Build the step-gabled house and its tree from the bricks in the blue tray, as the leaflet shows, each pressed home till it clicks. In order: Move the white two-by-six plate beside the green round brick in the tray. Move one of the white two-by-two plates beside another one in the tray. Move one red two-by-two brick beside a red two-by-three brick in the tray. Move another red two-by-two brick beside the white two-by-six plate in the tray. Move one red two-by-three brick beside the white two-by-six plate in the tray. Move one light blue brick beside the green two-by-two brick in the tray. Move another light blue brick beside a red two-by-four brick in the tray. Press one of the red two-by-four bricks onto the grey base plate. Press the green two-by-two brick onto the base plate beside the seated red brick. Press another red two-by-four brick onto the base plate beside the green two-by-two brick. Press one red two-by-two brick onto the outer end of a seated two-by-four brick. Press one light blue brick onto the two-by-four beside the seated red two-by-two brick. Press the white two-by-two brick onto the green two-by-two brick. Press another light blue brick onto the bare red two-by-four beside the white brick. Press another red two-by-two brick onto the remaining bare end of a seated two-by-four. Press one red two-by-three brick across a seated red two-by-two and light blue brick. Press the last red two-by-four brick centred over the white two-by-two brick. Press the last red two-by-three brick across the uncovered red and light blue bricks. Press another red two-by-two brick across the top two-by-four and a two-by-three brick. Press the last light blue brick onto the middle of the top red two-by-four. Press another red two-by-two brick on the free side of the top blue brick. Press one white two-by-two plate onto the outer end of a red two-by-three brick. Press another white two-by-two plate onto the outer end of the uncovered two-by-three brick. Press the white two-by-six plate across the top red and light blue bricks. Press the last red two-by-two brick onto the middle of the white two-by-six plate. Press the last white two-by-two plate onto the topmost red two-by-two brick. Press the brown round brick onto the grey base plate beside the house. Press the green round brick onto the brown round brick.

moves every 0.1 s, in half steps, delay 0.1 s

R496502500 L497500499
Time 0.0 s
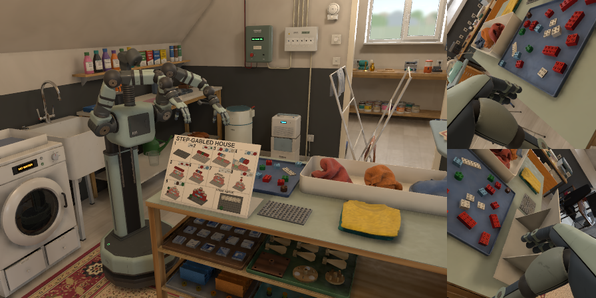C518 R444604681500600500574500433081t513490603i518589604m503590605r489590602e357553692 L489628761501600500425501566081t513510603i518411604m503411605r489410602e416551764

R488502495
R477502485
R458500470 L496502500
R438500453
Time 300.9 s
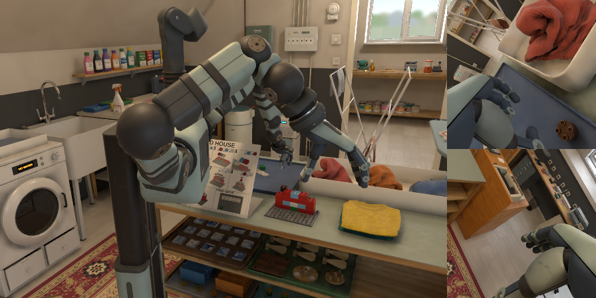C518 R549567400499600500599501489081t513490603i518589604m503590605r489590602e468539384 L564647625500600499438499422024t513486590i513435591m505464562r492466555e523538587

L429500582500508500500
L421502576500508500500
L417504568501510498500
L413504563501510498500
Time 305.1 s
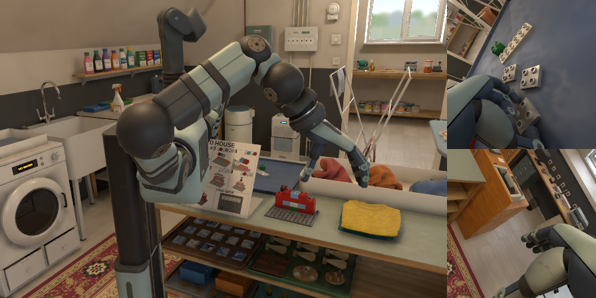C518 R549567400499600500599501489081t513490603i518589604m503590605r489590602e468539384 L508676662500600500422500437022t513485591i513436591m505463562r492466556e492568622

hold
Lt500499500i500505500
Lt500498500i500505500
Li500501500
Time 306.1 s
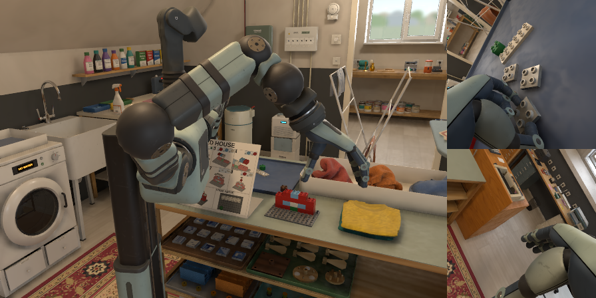C518 R549567400499600500599501489081t513490603i518589604m503590605r489590602e468539384 L508676662500600500422500437016t514482591i514442591m505463559r492466553e492568622

Lm500500497r500500498
L497498500
L497494500m501500498r500500498
L498488499
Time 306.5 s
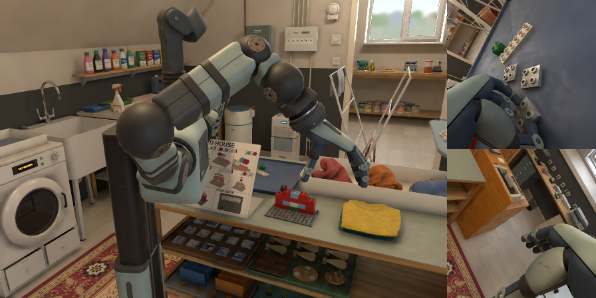C518 R549567400499600500599501489081t513490603i518589604m503590605r489590602e468539384 L508675662500600500422500437016t514481591i514442592m505463556r492466550e492568622

L500482500
L500478500
L500472497500498500500m500499499r500499499
L506452495500494500500
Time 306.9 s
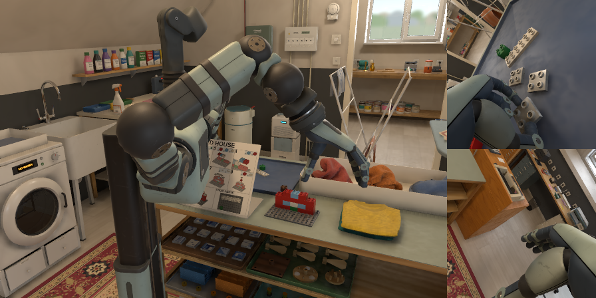C518 R549567400499600500599501489081t513490603i518589604m503590605r489590602e468539384 L508670662500600500422500437016t514481591i514442592m506463555r492466549e494564621

L516434494500490500500e528432471
L539424486500488500500e535420458
L561422477498486499500e541416446
L578432470498486499500e546424439
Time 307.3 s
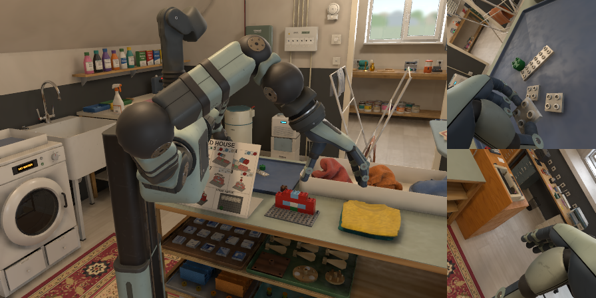C518 R549567400499600500599501489081t513490603i518589604m503590605r489590602e468539384 L518652658501600500429500429017t514481591i514442592m506462554r492465548e502549613

L589448465500486500500e546436437
L592462461500486500500
L595470457500488500500
L595478450500488500500
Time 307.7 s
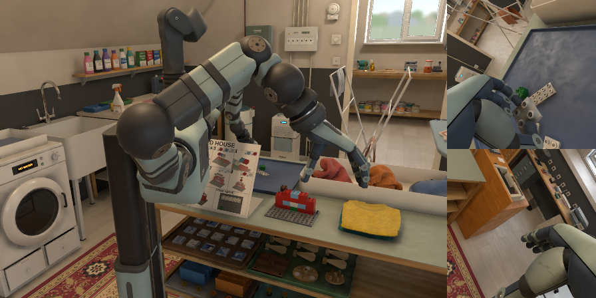C518 R549567400499600500599501489081t513490603i518589604m503590605r489590602e468539384 L537645651501600500436500423017t514481591i514442592m506462554r492465548e511538600

L593484446498488499500
L592488438498490499500
L586490431500490500500
L576494424500490500500
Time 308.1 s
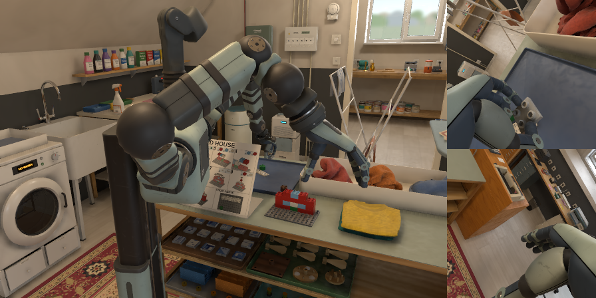C518 R549567400499600500599501489081t513490603i518589604m503590605r489590602e468539384 L557641638501600499442500418017t514481591i514442592m506462554r492465548e522536587

L568498416500492500500
L552498407500492500500
L536500398500492500500
L514500394500494500500
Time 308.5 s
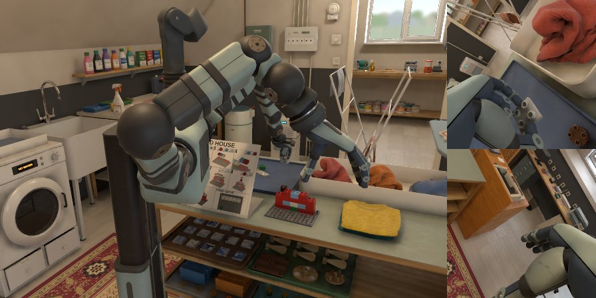C518 R549567400499600500599501489081t513490603i518589604m503590605r489590602e468539384 L569641618501600499447500415017t514481591i514442592m506462554r492465548e529534571

L494502392498494499500
L475504394498494499500
L462510399500496500500
L451520411500498500500
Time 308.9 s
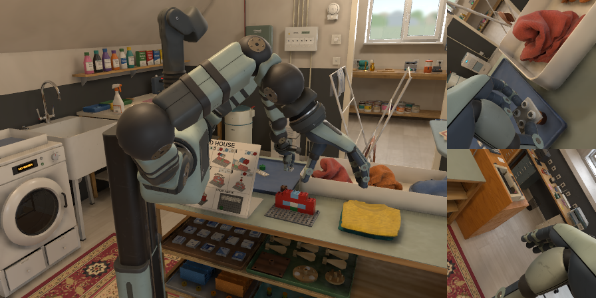C518 R549567399499600500599501489081t513490603i518589604m503590605r489590602e468539384 L565641595502600499451500413017t514481591i514442592m506462554r492465548e530532554

L447528423500498500500
L456538444500498500500
L471544465500498500500
L483540483
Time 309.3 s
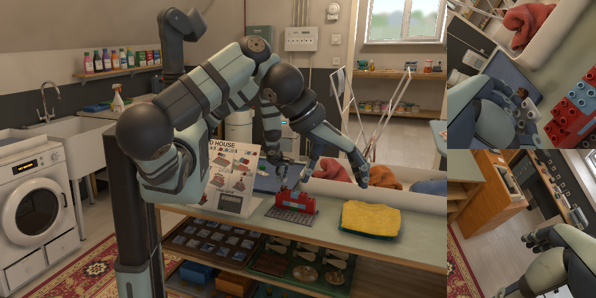C518 R549567399499600500599501489081t513490603i518589604m503590605r489590602e468539384 L556649581502600499452501412017t514481591i514442592m506462554r492465548e534537542

L492530494
L497516500
L498506503
hold
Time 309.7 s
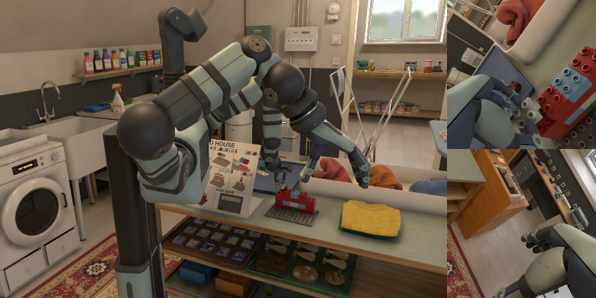C518 R549567399499600500599501489081t513490603i518589604m503590605r489590602e468539384 L555652580502600499452500412017t514481591i514442592m506462554r492465548e536540541

hold
L499502502
hold
L500502503
hold
L499502504
